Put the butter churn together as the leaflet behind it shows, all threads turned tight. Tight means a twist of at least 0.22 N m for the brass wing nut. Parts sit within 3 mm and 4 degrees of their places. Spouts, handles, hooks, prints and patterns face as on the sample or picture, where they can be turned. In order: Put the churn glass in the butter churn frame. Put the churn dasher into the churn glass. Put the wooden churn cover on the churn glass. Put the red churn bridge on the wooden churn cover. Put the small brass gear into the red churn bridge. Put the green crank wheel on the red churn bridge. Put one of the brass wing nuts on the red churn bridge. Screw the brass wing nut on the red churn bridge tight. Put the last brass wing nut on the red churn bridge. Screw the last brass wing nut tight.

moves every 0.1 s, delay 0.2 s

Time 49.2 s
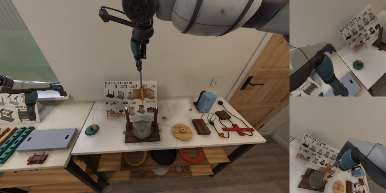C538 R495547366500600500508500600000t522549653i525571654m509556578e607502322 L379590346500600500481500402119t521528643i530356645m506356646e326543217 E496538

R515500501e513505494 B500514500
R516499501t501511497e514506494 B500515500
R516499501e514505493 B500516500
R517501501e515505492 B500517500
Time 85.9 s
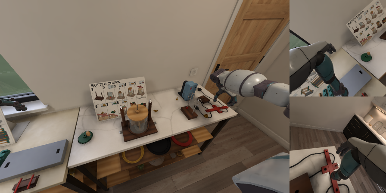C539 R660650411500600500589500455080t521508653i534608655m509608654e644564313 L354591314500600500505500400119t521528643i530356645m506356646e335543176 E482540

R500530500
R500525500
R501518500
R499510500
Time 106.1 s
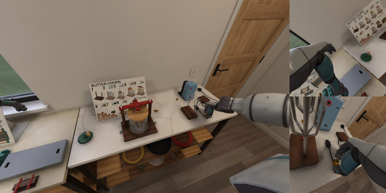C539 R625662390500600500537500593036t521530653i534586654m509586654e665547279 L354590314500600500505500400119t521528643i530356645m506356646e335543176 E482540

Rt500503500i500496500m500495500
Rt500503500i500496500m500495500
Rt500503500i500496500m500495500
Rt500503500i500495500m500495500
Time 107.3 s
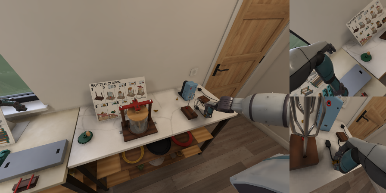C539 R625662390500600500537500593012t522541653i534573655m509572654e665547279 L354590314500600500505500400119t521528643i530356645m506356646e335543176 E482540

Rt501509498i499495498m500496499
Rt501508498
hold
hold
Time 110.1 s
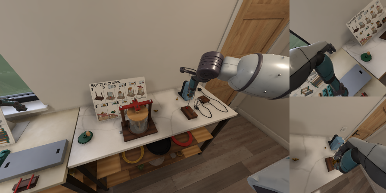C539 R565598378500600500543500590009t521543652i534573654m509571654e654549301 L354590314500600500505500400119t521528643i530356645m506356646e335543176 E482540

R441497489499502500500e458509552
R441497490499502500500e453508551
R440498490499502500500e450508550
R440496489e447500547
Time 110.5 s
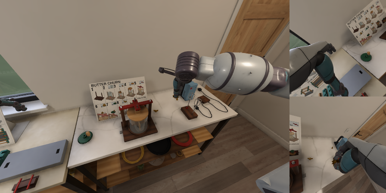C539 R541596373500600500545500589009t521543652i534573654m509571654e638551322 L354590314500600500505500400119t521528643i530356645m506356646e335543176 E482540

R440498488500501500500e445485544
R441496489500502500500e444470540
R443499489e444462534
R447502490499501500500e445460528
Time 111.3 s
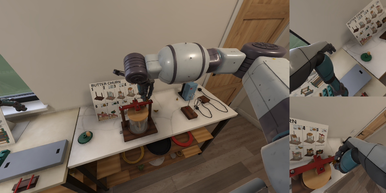C539 R496597365501600500549499587009t521543652i534573654m509571654e594531349 L354590314500600500505500400119t521528643i530356645m506356646e336543176 E482540

R487507497e483483503
R494505499e490488501
R498502500e497494500
Re499497499
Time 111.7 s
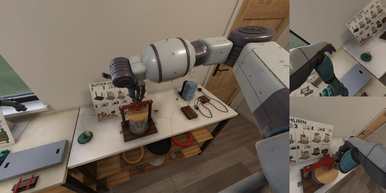C539 R488599363500600500550500587009t521543652i534573654m509571654e586523351 L354590313500600500505500400119t521528643i530356645m506356646e336543175 E482540

Rt503507498i499494498m500497499
hold
hold
R500501499t502508498m500498499
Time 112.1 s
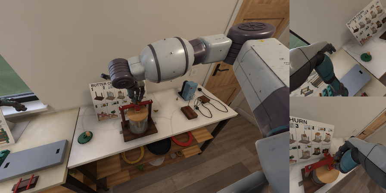C539 R487600363500600500549500587009t522542653i534573654m509571654e586523351 L354590314500600500505500400119t521528643i530356645m506356646e335543176 E482540

R500500499500499500500e499491499
R500502498500498500500e498487498
R500502497500497500500t502509497e499486497
R500504497500497500500t501508498
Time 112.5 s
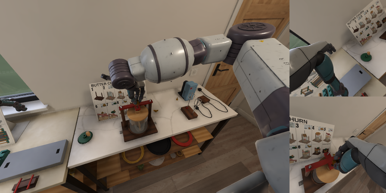C539 R487600363500600500549500587009t522542653i534573654m509571654e585520350 L354590313500600500505500400119t521528643i530356645m506356646e335543175 E482540

R500505498t501509498
R500508500t501508498
R499507501t502508498
R500506500
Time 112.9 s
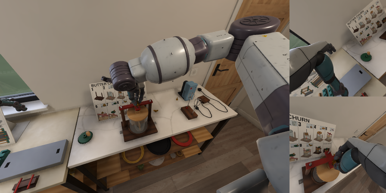C539 R487602362500600500546500589009t522543653i534573654m509571654e585520350 L354590314500600500505500400119t521528643i530356645m506356646e335543176 E482540

R500506499t502510497m500497499
Rt502512497i498493498m500496499
R500506501t502513496
hold
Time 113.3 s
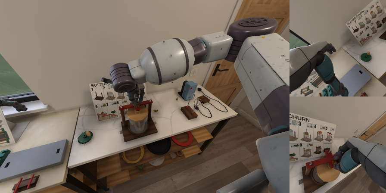C539 R487603362500600501546499589009t522542653i534572654m509571654e585520351 L354590314500600500505500400119t521528643i530356645m506356646e335543176 E482540

hold
R501503500499499500500m500496498
R501500500499497500500
R500499500499491500500
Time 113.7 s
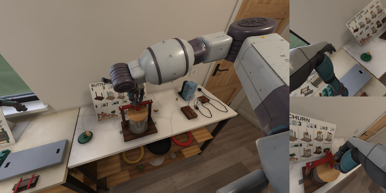C539 R487603362500600501546499589009t522543653i533572654m509571654e585520351 L354591314500600500505500400119t521528643i530356645m506356646e335543176 E482540

R500499500500485500500
R500499500500482500500e518497493
R501498500500482500500t502511497
R500498499500483501500t502512496i499492497
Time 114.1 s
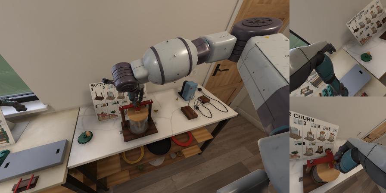C539 R487602362500600500532500595009t522543653i533573654m509571654e590519349 L354590314500600500505500400119t521528643i530356645m506356646e336543175 E482540

R500500500500485501500
R500504500500490500500
R500506501t502510497i498493498m500496499
R500505500t502507498i498495498m500497499
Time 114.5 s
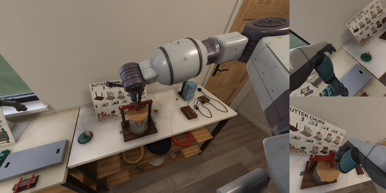C539 R487602362500600500510500599008t522543652i534572654m509571654e596520347 L354590314500600500505500400119t521528643i530356645m506356646e335543176 E482540

Rt502509497i498494498
Rt502511497
Rt502512497i499493498m500496499
R500503500499501501500t502513497
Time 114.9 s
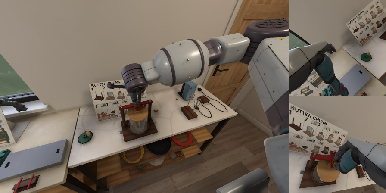C539 R487603362501600501508499600009t522542652i533572654m509571654e597521347 L354590314500600500505500400119t521528643i530356645m506356646e335543176 E482540

R500500500499502501500t502513496m500496498
R500498500500505500500e495495502
R500497500500511500500e486494504
R499498500500517500500t501507498i498494498m500497499
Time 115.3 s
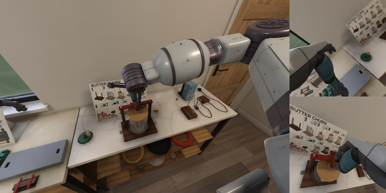C539 R487602362500600500511500599008t522543652i534573654m509571654e596520347 L354590314500600500505500400119t521528643i530356645m506356646e335543176 E482540

R499498500500520500500t501508498
R500501500500521499500t502510497i498493497m500496498
R500500500500521499500t502512496i499492497e476499507
R500500500499521500500m500495498
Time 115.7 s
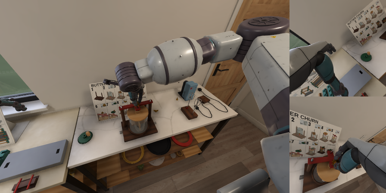C539 R487602362500600500536500593009t522543653i533573654m509571654e589520349 L354590314500600500505500400119t521528643i530356645m506356646e335543176 E482540

R500500500499521500500e476485503
R500502500499521499500e472473501
R499499500500521499500e471470499
R499498500500520499500
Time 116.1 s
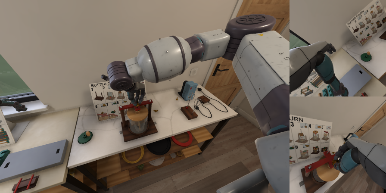C539 R487602362499600499562501578008t522543652i534572654m509571654e579514350 L354590314500600500505500400119t521528643i530356645m506356646e335543175 E482540

R500503500500513499500
R501507501
R501505501t502510497i498493498m500496498
Rt502508498i498494499m500497499
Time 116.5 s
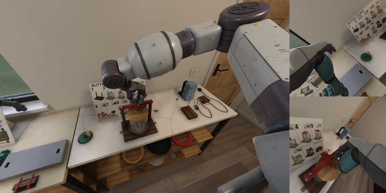C539 R487603362500600500576500565008t522543652i534572654m509571654e574512351 L354590314500600500505500400119t521528643i530356645m506356646e336543176 E482540

Rt502510497i498494498
Rt502512497i498493498m500496499
Rt502513496m500496498
R501500501500498500500
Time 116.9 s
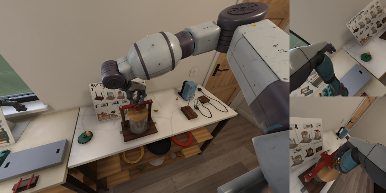C539 R487603362500600500576500565009t522542652i534572654m509571654e573512351 L354590314500600500505500400119t521528643i530356645m506356646e335543176 E482540

R501498500500495500500
R501497500500489500500e508494497
R500498500500484500500t502508498i499494498m500497499
R500499500500481501500
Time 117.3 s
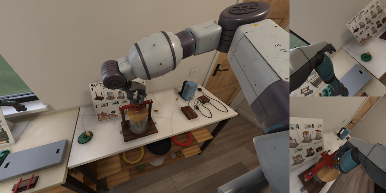C539 R487602362501600500571500570009t522543652i534572654m509571654e575510350 L354590313500600500505500400119t521528643i530356645m506356646e335543175 E482540

R500499500500480501500t502510497i499493497m499496498
R500499500500480500500t502512497e519496494
R500500500500480500500t502513496i498493497m500495498
R500500500500480500500
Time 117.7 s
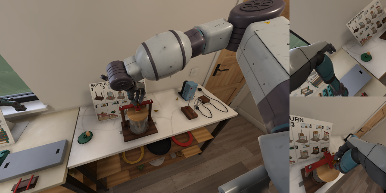C539 R487602362500600500549500587009t522543652i534572654m509571654e581510349 L354590313500600500505500400119t521528643i530356645m506356646e335543175 E482540

R501501499500480500500
R500500499500480501500e523500493
R500499500500480501500
R501500500500480501500
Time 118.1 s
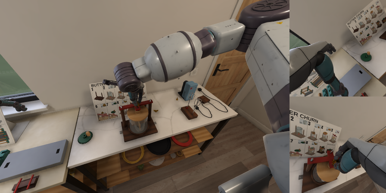C539 R487602362501600500523500597009t522543652i534573654m509571654e589509346 L354590314500600500505500400119t521528643i530356645m506356646e335543175 E482540

R500499500500480501500
R500500500500480500500e523503491
R500501500500481500500
R500500500500481501500
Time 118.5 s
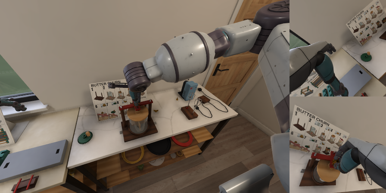C539 R487601362501600500494500600009t522543652i534573654m509571654e599511343 L354590313500600500505500400119t521528643i530356645m506356646e335543175 E482540

R501502500499482501500e522506491
R501503500500488501500
R500505500
R500505500t502509497m499496498
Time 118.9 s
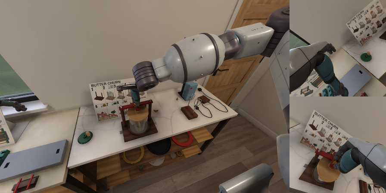C539 R487602362500600500471500596009t522543652i534573654m509571654e606512340 L354590313500600500505500400119t521528643i530356645m506356646e335543175 E482540

R500504500t502511497m499495498
Rt502512497
hold
R501504500499502500500
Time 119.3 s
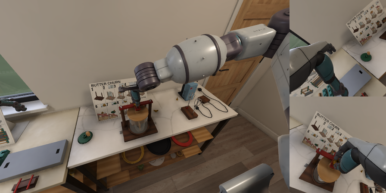C539 R487602362500600501470499596009t522542652i533572654m508571654e607513340 L354590313500600500505500400119t521528643i530356645m506356646e336543176 E482540

R501504501499508500500
R500503501499514500500
R499504501499518500500e479496509
R499504500500519499500
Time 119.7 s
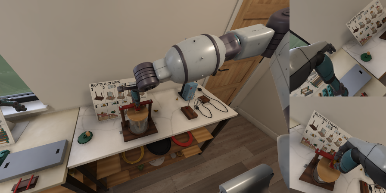C539 R487602362499600500479500598009t521543653i533572654m508571654e604513341 L354590313500600500505500400119t521528643i530356645m506356646e335543176 E482540

R500503501500519499500
R501503500499519499500
R501503501499519500500
R501503501500519500500e477497507
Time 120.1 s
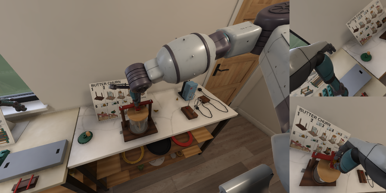C539 R487602362500600500505500600008t521543653i533572654m508571654e596511344 L354590313500600500505500400119t521528643i530356645m506356646e336543176 E482540

R500504501500519499500
R500504500500519499500
R500504500499519499500
R500503500499518500500
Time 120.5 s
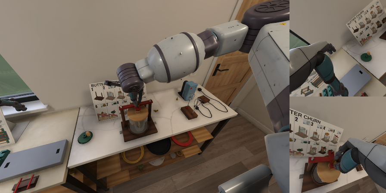C539 R487603363500600500530500595008t521543653i533572654m508571654e588511347 L354590314500600500505500400119t521528643i530356645m506356646e335543176 E482540

R501504501500512500500
hold
R501503500500501499500
hold
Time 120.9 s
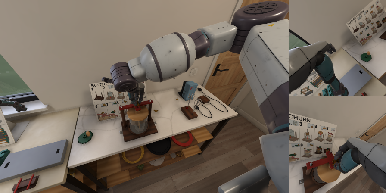C539 R487603363499600501545500589008t521543653i533572654m508571654e583511349 L354590314500600500505500400119t521528643i530356645m506356646e335543176 E482540

hold
R499504499
R498504499
hold
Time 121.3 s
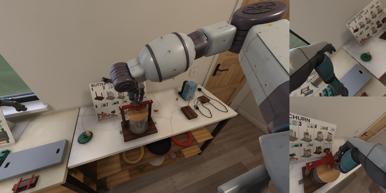C539 R487603363500600501545500589008t521543653i533572654m508571654e583511349 L354590314500600500505500400119t521528643i530356645m506356646e335543176 E482540

hold
hold
R500504498
R500504497
Re498498500
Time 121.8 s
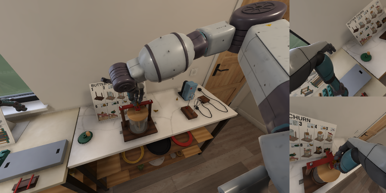C539 R487603362500600501545499589008t521543653i533572654m508571654e582511349 L354590314500600500505500400119t521528643i530356645m506356646e335543176 E482540

hold
hold
hold
R502504499
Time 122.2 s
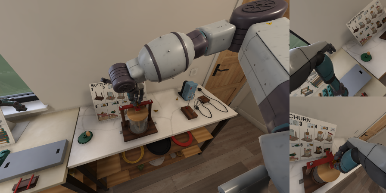C539 R487603362500600501545499589008t521543653i533573654m508571654e582510349 L354590314500600500505500400119t521528643i530356645m506356646e335543176 E482540

R503503499
hold
hold
hold
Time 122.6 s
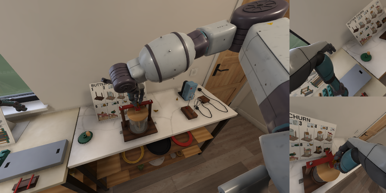C539 R487603362500600501545499589008t521543653i533572654m508571654e583510349 L354590314500600500505500400119t521528643i530356645m506356646e335543176 E482540

R501504500
R502504501
hold
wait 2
R501504501
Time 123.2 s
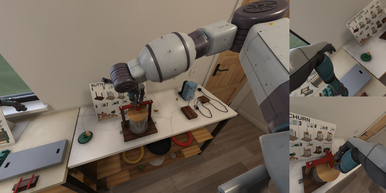C539 R487603362500600501545500589008t521543653i533572654m508571654e583511349 L354590314500600500505500400119t521528643i530356645m506356646e335543176 E482540

R501504502
hold
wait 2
R500504503
R499504504
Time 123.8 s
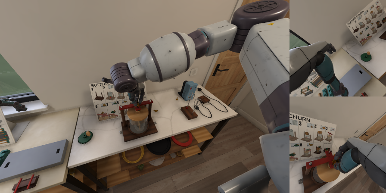C539 R487603362500600500545500589008t521543653i533572654m508570654e583511349 L354590314500600500505500400119t521528643i530356645m506356646e335543176 E482540

hold
hold
hold
R498503500
R497503499
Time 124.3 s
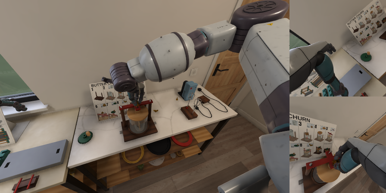C539 R487603363500600500545500589008t521543653i533572654m508570654e583511349 L354590314500600500505500400119t521528643i530356645m506356646e335543176 E482540

R497504499
hold
hold
hold
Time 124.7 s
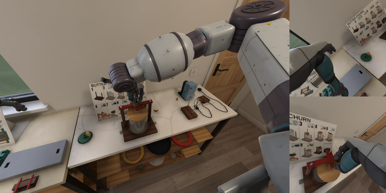C539 R486603363500600500545499589008t521543653i533572654m508571654e581511349 L354590314500600500505500400119t521528643i530356645m506356646e335543176 E482540

R500503498
R500503497
R500504497
hold
hold
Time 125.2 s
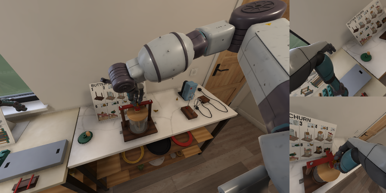C539 R486603362500600501545499589009t521543653i533572654m508571654e582511349 L354590314500600500505500400119t521528643i530356645m506356646e335543176 E482540

R502504498
R503504498
R503503498
hold
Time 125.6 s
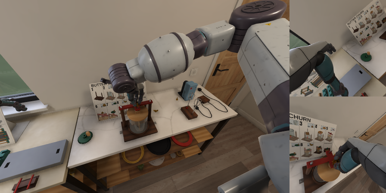C539 R487603361500600501545499589008t521543653i533572654m508571654e582511349 L354590314500600500505500400119t521528643i530356645m506356646e335543176 E482540

hold
hold
R502504501
R504504502t502513496i499493498m500495497
hold
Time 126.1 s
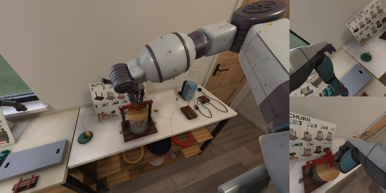C539 R487603361500600501545499589008t521543653i533572654m508571654e583511349 L354590314500600500505500400119t521528643i530356645m506356646e335543176 E482540

hold
hold
hold
R500503503
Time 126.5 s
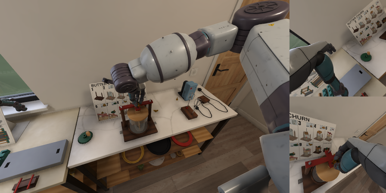C539 R488603362500600501545499589008t521543653i534572654m508571654e584511349 L354590314500600500505500400119t521528643i530356645m506356646e335543176 E482540

R500503504
R500503504
hold
hold
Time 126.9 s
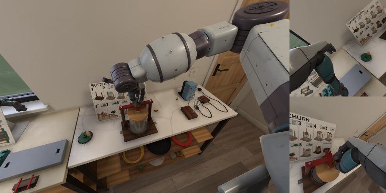C539 R488603363500600500545500589008t521543653i534572654m508571654e584511349 L354590314500600500505500400119t521528643i530356645m506356646e335543176 E482540

hold
R501502501
R501500501499501500500
R500498501500504500500
R499496500500507500500t502510497i498494499m500496499
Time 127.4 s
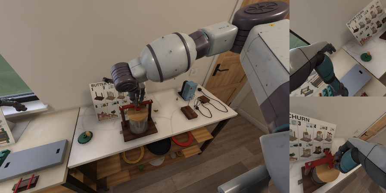C539 R488603363500600500545500589008t521543653i534572654m508571654e584511349 L354590314500600500505500400119t521528643i530356645m506356646e335543176 E482540

R498495500500512500500t502508498i498495499m500497499e487495502
R498496500500515500500
R498498500500516499500
R499500500500515499500t502510497i499493497m500496498
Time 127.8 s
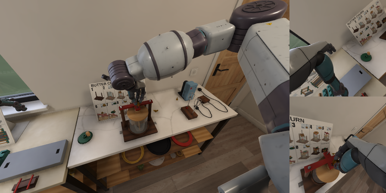C539 R488601363499600500558500581009t521543653i533573655m508571654e580510349 L354590314500600500505500400119t521528643i530356645m506356646e335543176 E482540

R500500500500512499500t502512496m500495498
R500499501500508500500t502513496i499492497
R500499500500504500500
Rt502512496
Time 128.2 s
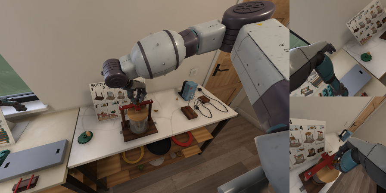C539 R488601363500600500571500570008t521543652i534573654m509571654e576511350 L354590314500600500505500400119t521528643i530356645m506356646e335543175 E482540

hold
hold
hold
R499501501500501500500
R499502500500502500500
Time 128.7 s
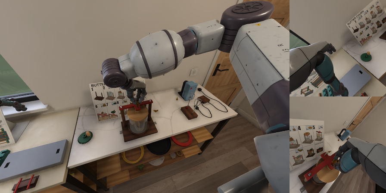C539 R487600363500600500572500569008t521543652i534573654m509571654e575511351 L354590314500600500505500400119t521528643i530356645m506356646e335543176 E482540

R499503500500502500500
R500504500500502500500
R500505500
R500506500
